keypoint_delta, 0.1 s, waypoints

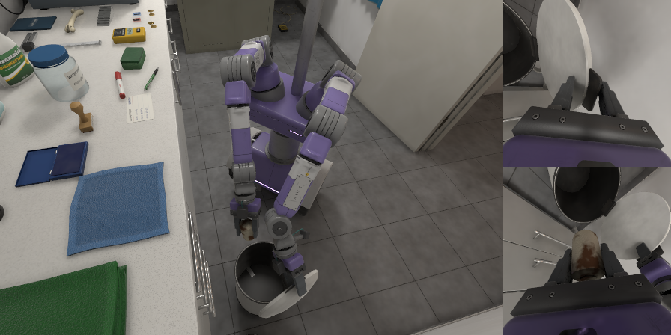R 13 835 353, 8 84 -54, 95 -22 -20, 49. L 164 840 184, 31 76 -58, 42 -65 -63, 46. Camera 1434, 3 80 60, 100 -3 0

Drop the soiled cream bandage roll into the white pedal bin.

R520548488512496495489501500 L500501500498499499499499500
